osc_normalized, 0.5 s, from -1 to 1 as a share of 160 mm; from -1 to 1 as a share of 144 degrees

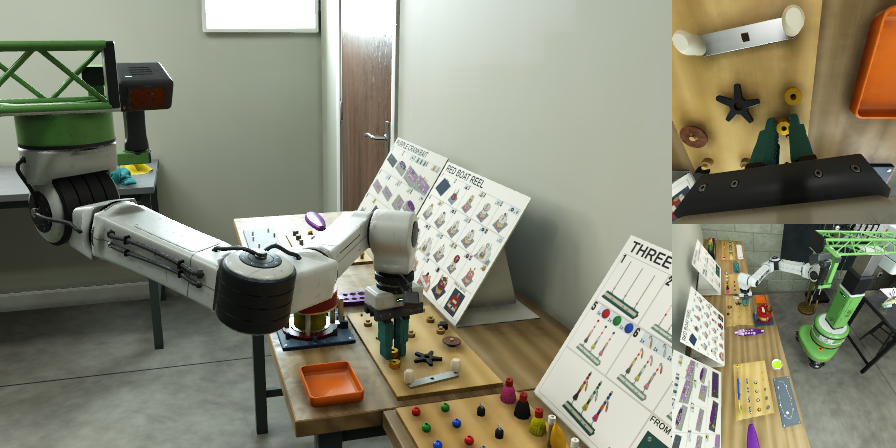R 840 -110 24, 0 0 -100, -100 -6 0, 18. Base. Camera 372 -1070 564, 34 90 -27, 94 -35 -1

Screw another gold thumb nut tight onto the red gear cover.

[-0.152, 0.162, 0.452, 0.000, -0.001, 0.197, 0.99, 0.000, 0.000, 0.000]
